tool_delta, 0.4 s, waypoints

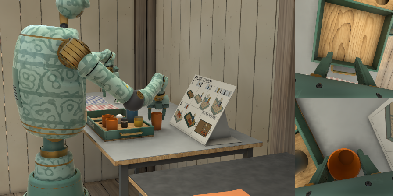R 48 494 2052, -5 94 35, 99 0 14, 59. L -206 411 2245, 6 98 -20, -94 -1 -35, 50. Base. Camera 556, 0 19 98, 100 0 0

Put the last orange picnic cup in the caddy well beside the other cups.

R501501496499500500496 L500500500500500500500 B500500500
